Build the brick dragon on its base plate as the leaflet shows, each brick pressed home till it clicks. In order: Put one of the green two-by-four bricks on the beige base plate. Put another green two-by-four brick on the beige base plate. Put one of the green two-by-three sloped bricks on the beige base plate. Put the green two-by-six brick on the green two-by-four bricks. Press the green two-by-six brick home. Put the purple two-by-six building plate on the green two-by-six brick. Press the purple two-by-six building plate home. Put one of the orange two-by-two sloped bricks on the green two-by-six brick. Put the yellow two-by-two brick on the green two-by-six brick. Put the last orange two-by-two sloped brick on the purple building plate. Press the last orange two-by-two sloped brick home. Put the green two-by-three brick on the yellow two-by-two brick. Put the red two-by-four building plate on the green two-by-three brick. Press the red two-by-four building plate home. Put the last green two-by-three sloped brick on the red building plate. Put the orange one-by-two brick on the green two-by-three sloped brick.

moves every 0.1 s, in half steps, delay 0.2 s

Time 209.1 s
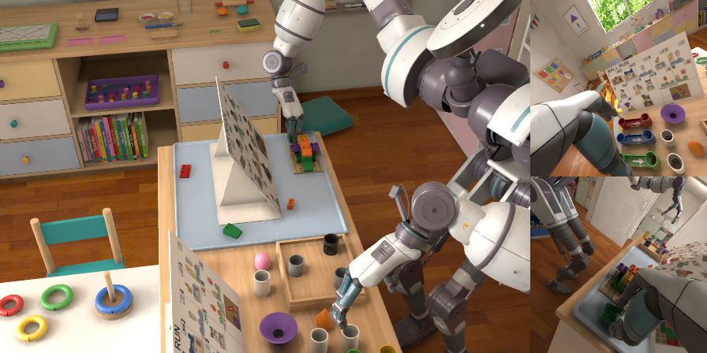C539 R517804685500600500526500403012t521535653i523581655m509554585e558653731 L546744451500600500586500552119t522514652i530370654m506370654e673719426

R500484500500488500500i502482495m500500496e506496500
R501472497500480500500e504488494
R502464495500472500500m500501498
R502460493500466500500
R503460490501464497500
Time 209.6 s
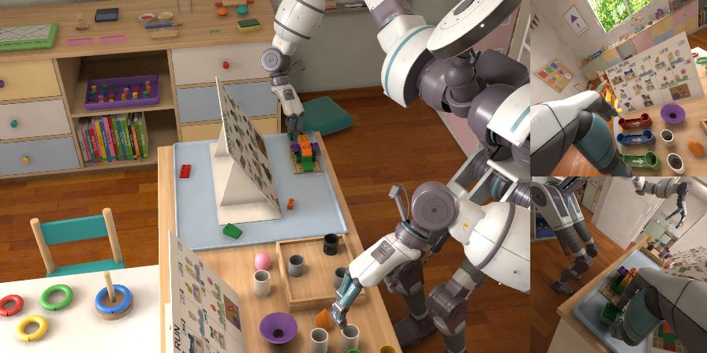C539 R517800685500600500534500406012t521535653i523581655m509554580e559652731 L546744451500600500586500552119t522514652i530370654m506370654e673719426

R504462488501464497500
R502464484500464500500
R504466481500464500500
R504468481500464500500
R504470481502464499500
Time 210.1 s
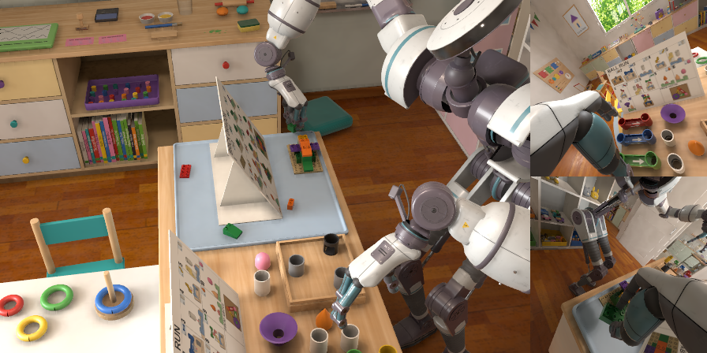C539 R518790682500600500562500421013t521535653i523581655m509555579e558646726 L546744451500600500586500552119t522514652i530370654m506370654e673719426

R504474481502464499500
R504482483500464500500e490500495
R505488485500464500500
R508494486499464498500
R511496483499464498500
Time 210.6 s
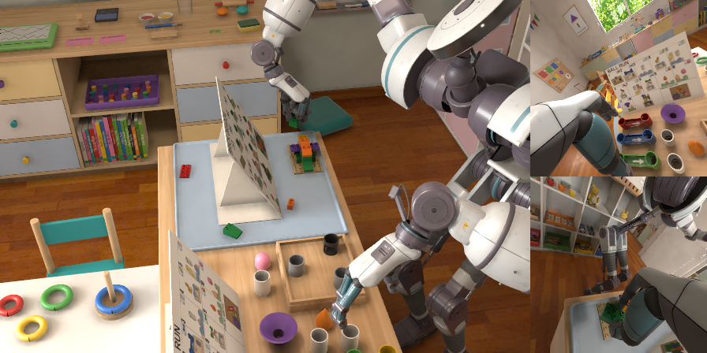C539 R519783677499600500584501446013t521535653i523581655m509555579e556643723 L546744451500600500586500552119t522514652i530370654m506370654e673719426

R511496479500464500500
R514496475501464502500
R517496472502464499500
R517496472502464499500
R513502473500466500500
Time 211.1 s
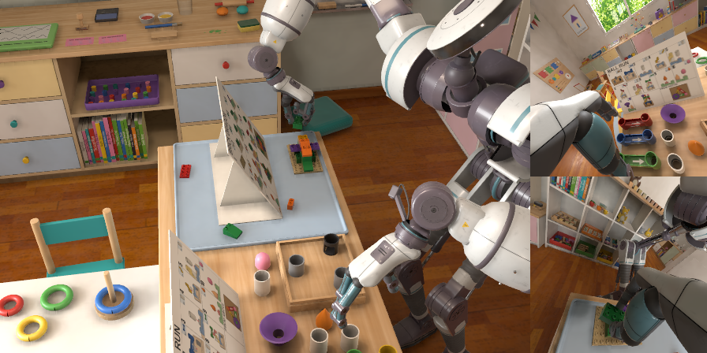C539 R522781673499600499597501477013t521535653i523581655m509555579e551644721 L546744451500600500586500552119t522514652i530370654m506370654e673719426

R511508479500468500500
R508512486500474500500
R503512492500480500500
R501508497500488500500
R502504499
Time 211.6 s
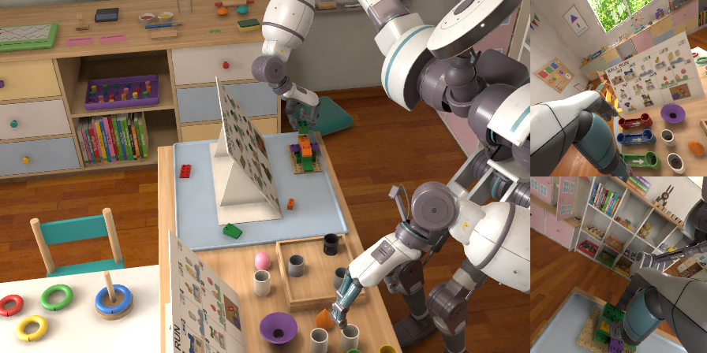C539 R525782667499600500600501507013t521535653i523581655m509555579e545646719 L546744451500600500585500552119t522514652i530370654m506370654e673719426

R502502499
hold
hold
R498504501499502498500
R497508499500504496500
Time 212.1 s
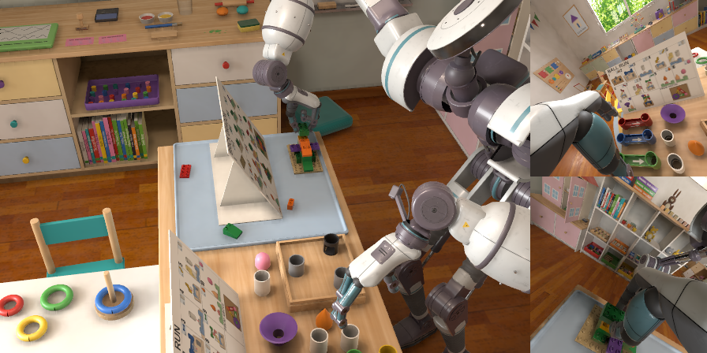C539 R525783666499600499599501512013t521535653i523581655m509555579e543647719 L546744451500600500586500552119t522514652i530370654m506370654e673719426

R499512498
R499512498
hold
hold
hold
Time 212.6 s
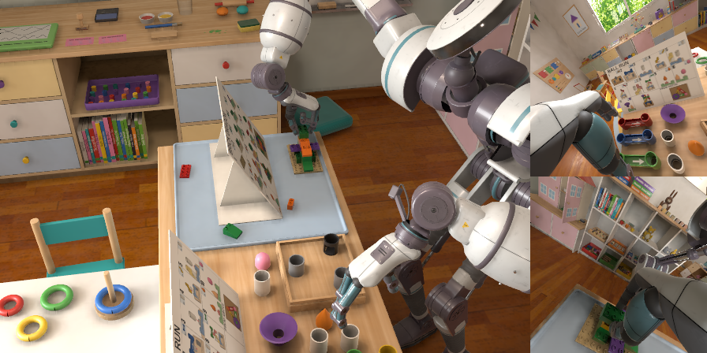C539 R525786666501600500599499511013t521535653i523581655m509555579e541650719 L546744451500600500586500552119t522514652i530370654m506370654e673719426

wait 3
R499502498
hold
R500504500
R500504500
R500506500
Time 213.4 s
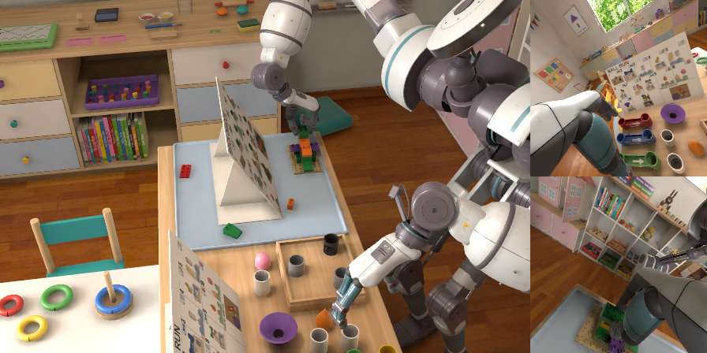C539 R525786666501600500599499511013t521535653i523581655m509555579e541650719 L546744451500600500586500552119t522514652i530370654m506370654e673719426

R500506500
R500506500
R500506500
hold
hold
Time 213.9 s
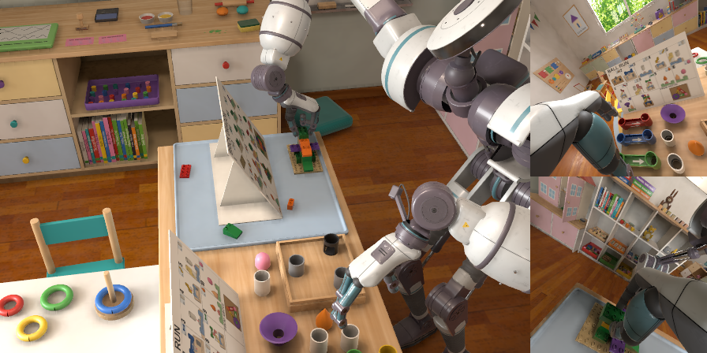C539 R525787666501600500599499511013t521535653i523581655m509555579e540651719 L546744451500600500586500552119t522514652i530370654m506370654e673719426

R500510500t504522494i504478493m500501500
R500514500t505533488i506467487
R500516500t505536486i506464485
R501518502
R499520503i504464485
R500524504t502536487
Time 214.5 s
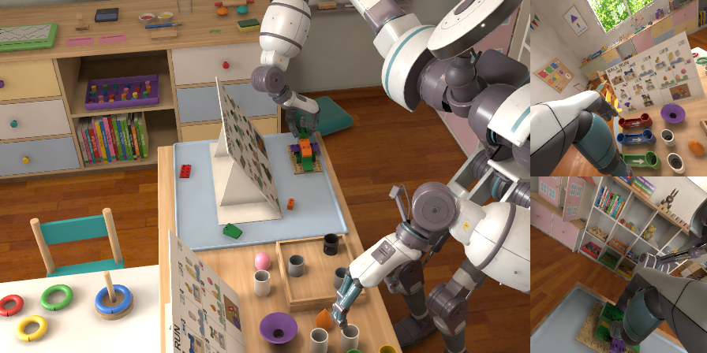C539 R525788665501600500599499511012t523536653i526581655m509556579e539652719 L546744451500600500585500552119t522514652i530370654m506370654e673719426

hold
hold
hold
R500514500t503528491i505472490
R500506500t501510498i501490498
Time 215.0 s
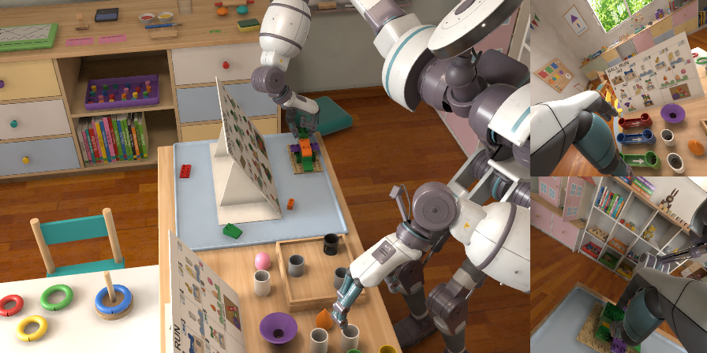C539 R525789666501600500599499511012t521536653i523580654m509556579e539652719 L546744451500600500586500552119t522514652i530370654m506370654e673719426

R500504500t499500500i499500500
Rt499500500i499501500
R500502500t500500499
R500496500t500500499i500500499
R500484500t501498500i500502500
R500474500t500493500i499506499m500499504
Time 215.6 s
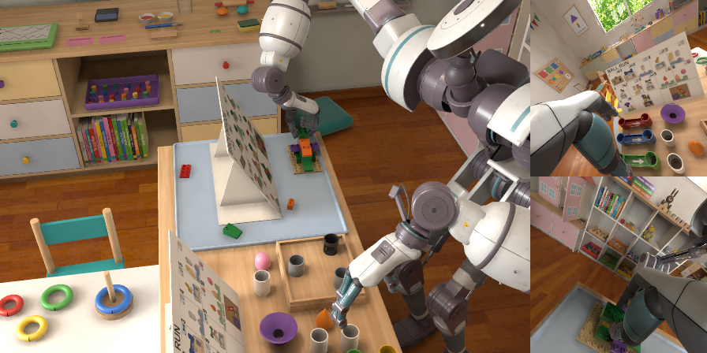C539 R525789666501600500599499511016t521533653i523583655m509556579e539652719 L546744451500600500586500552119t522514652i530370654m506370654e673719426

R500466500t500492501i498509500m500500507
R500466500t500494500i499506500m500500507
R500478500t500498500m500500507
Ri500499500m500499506
Ri500499500m500499505
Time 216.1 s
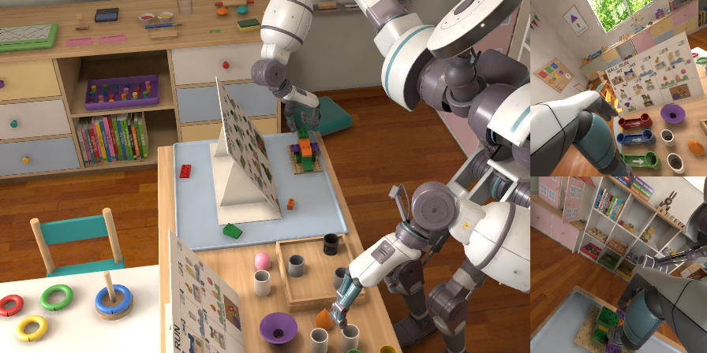C539 R525782666501600500599499511027t521526653i522591654m509555585e543647719 L546744451500600500586500552119t522514652i530370654m506370654e673719426

Rm500500503
R498498501t500501500i500499500m500500502
R489490511t500505500i500496500
R476482522t500508500i501492500
R457480538500502500500t500511500i501490500
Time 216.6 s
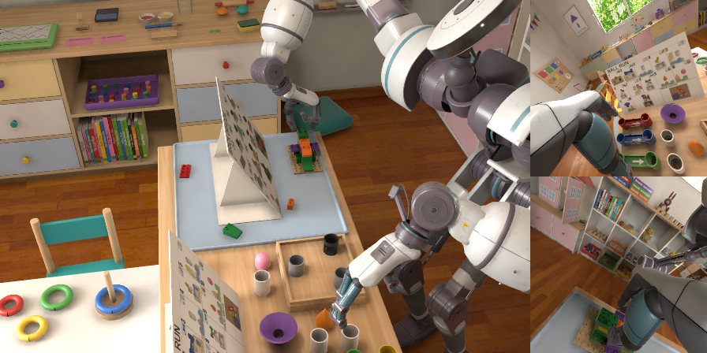C539 R525781666501600500599499511027t521526653i522590654m509554592e544646719 L546744451500600500586500552119t522514652i530370654m506370654e673719426

R438482552t500510500i501489500
R426484565500504500500t500506500i500497500
R422484569t500506498i501492498m500500499
R418486570503504501500t500498500i500499500m500500501
R417488568t500500501i500497501
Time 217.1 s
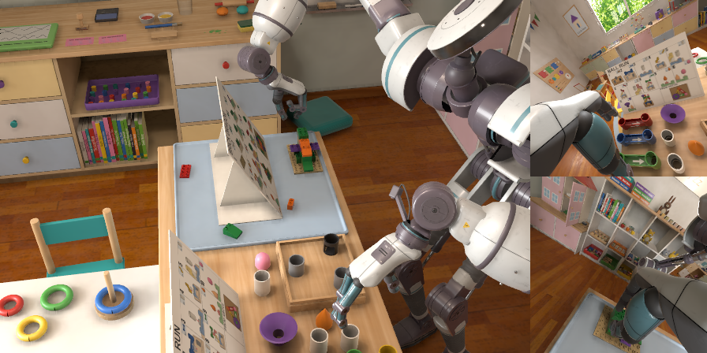C539 R512776677501600499600499509008t521538653i523578655m509554593e547645719 L546744451500600500586500552119t522514652i530370654m506370654e673719426

R414492567503502501500t500500501m500500501
R410496562501502502500t500503500
R406504558501504502500t501510498i502489497m500500498e465550509
R403512548t500502500i500500499m500500499
R399522539503502501500i500502500
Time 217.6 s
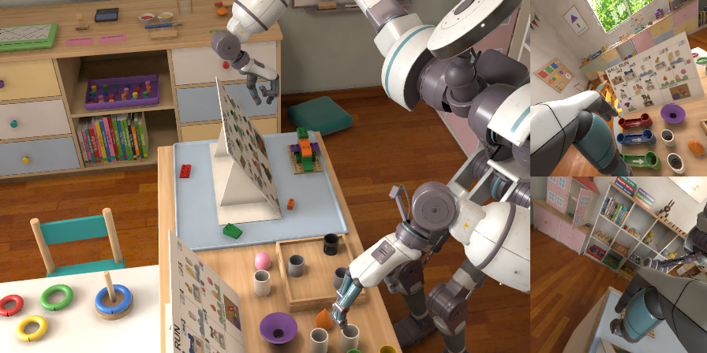C539 R490773694501600499600499506004t522540653i524575655m509554593e542651721 L546744451500600500586500552119t522514652i530370654m506370654e673719426

R401528526m500500501
R414530512
R432530501e462574502
R441528497e466570500
R446528493
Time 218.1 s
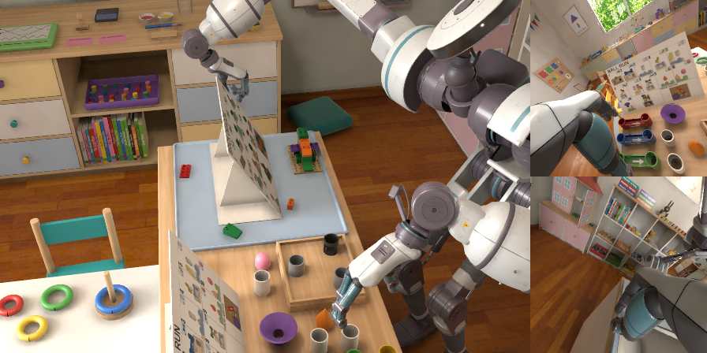C539 R465778703502600499600498504002t522542653i524574655m509554593e529669721 L546744451500600500585500552119t522514652i530370654m506370654e673719426

R449526483501502502500
R452526476
R451524474e449500447
R450524459e437480419
R445524440e432484408
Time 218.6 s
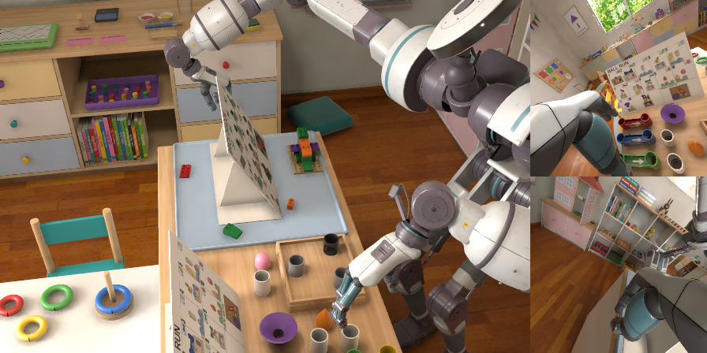C539 R451785701502600500600498503002t522542653i524574655m509554593e518681716 L546744451500600500586500552119t522514652i530370654m506370654e673719426

R446522420499502503500e439498414
R451520407
R459512400499502503500
R469506396501502502500
R476502393
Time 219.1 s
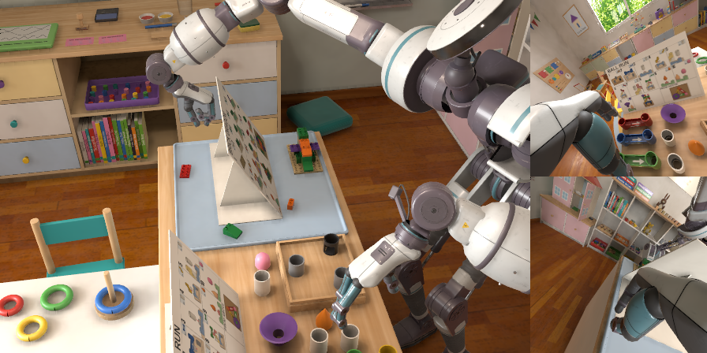C539 R437791684501600500600499502002t522542653i524574655m509554593e502679694 L546744451500600500585500552119t522514652i530370654m506370654e673719426

R477502391498502501500
R479504395498504501500e476514449
R480508398e475518447
R483514412498502501500e478518448
R487516432
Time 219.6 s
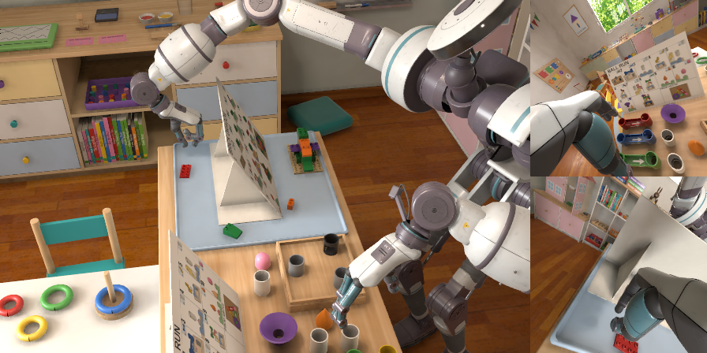C539 R430792656501600501600499500002t522542653i524574655m509554593e493681676 L546744451500600500585500552119t522514652i530370654m506370654e673719426

R492516458
R495510481
hold
hold
R500500500
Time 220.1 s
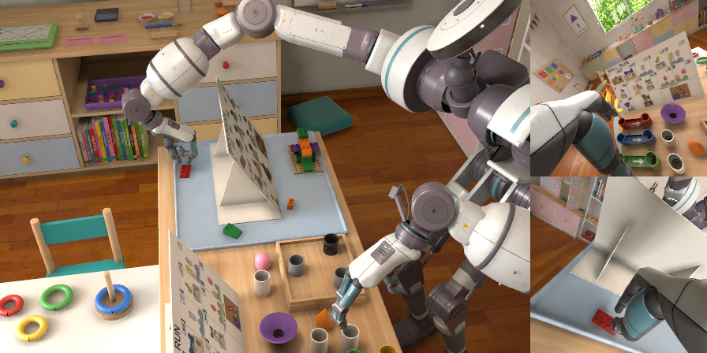C539 R427796641501600500600499499002t522542653i524574655m509554593e488685665 L546744451500600500586500552119t522514652i530370654m506370654e673719426

hold
hold
R500516506500502500500
R500530511
R502534510
